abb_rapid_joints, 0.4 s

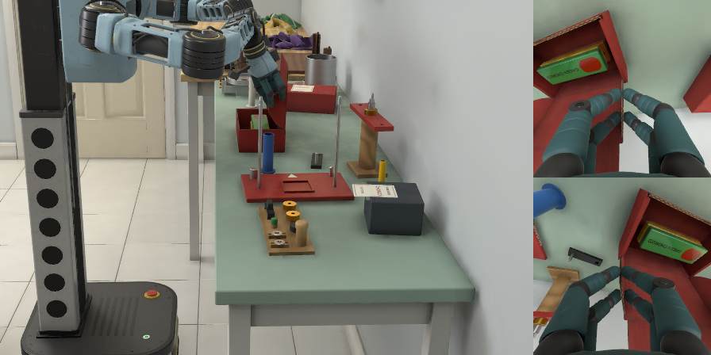R joints 82 37 -82 114 65 -81 -33, 492 -59 154, 38 14 -91, -34 94 0, 0, tips 18 -9 131, 19 6 131, -19 9 130, -19 -6 131. L joints 70 55 -69 121 65 -81 -45, 491 161 153, 39 -13 -91, 31 95 0, 0, tips 19 8 131, 19 -7 131, -19 -7 131, -19 8 131. Torso joints 655. Base. Camera 307 -1964 644, 8 93 -35, 100 -8 2
T_ROB_R: MoveAbsJ [81.6,36.9,-82.5,113.6,64.7,-81.3,-32.9], vmax, fine, tool0;
T_ROB_R: g_MoveTo 0.0;
T_ROB_R: Set_thumb [18.5,-9.1,131.2];
T_ROB_R: Set_index [18.6,6.1,130.9];
T_ROB_R: Set_middle [-18.6,9.3,130.5];
T_ROB_R: Set_ring [-18.6,-6.3,130.7];
T_ROB_L: MoveAbsJ [69.9,55.1,-69.4,120.8,65.2,-81.4,-45.3], vmax, fine, tool0;
T_ROB_L: g_MoveTo 0.0;
T_ROB_L: Set_thumb [18.7,7.6,131.2];
T_ROB_L: Set_index [18.6,-7.3,131.0];
T_ROB_L: Set_middle [-18.6,-7.2,130.9];
T_ROB_L: Set_ring [-18.6,8.2,130.8];
Set_torso [655.2];
Set_base [0.0,0.0,0.0];

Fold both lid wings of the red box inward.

T_ROB_R: MoveAbsJ [83.0,20.1,-84.3,103.7,59.6,-98.9,8.8], vmax, fine, tool0;
T_ROB_R: Set_thumb [18.5,-4.3,129.4];
T_ROB_R: Set_index [18.6,0.8,128.8];
T_ROB_R: Set_middle [-18.6,3.8,128.3];
T_ROB_R: Set_ring [-18.6,-0.9,128.6];
T_ROB_L: MoveAbsJ [72.9,39.1,-73.5,116.3,54.8,-101.0,-2.0], vmax, fine, tool0;
T_ROB_L: g_MoveTo 0.3;
T_ROB_L: Set_thumb [18.6,2.7,129.0];
T_ROB_L: Set_index [18.6,-0.5,128.0];
T_ROB_L: Set_middle [-18.6,-0.5,127.9];
T_ROB_L: Set_ring [-18.6,2.2,128.4];
Set_base [0.0,-0.1,0.0];
